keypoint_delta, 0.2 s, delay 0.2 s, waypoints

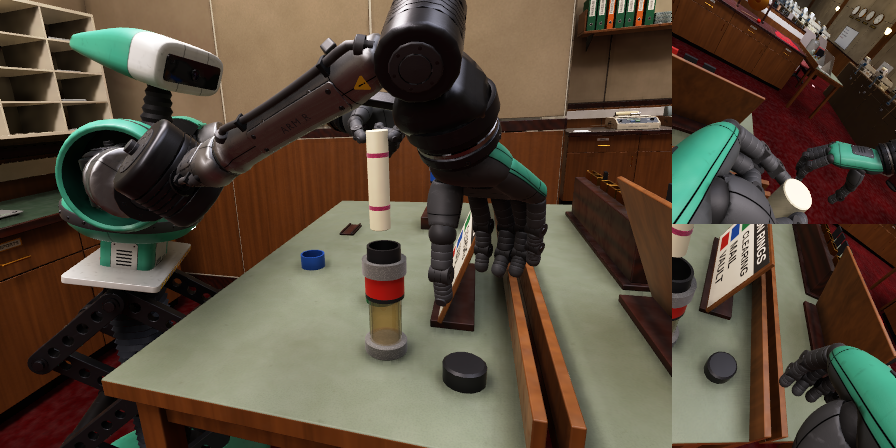R 115 157 356, -1 100 1, 70 0 71, 70, tips 15 5 124, 21 89 125, 4 89 125, -13 90 122, -27 92 108. L 57 40 578, -16 31 -94, -99 0 17, 15, tips 15 -25 124, 15 -65 125, 7 -45 63, -10 -42 56, -22 -42 51. Base. Camera 1171, -2 27 96, 100 6 0

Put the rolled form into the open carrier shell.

R500499500500501499499501500t500500500i499499500m500500500r500500500l500500500 L505515495514502499485502504t501488497i502513497m500500500r500501500l501501501 B500500500
